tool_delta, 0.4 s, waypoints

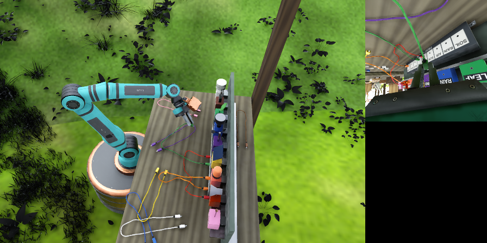R 66 1218 991, 50 67 -55, 73 1 69, 13. Base. Camera 2198, 1 77 64, 100 -2 0

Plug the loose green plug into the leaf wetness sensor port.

R493552479451498458487
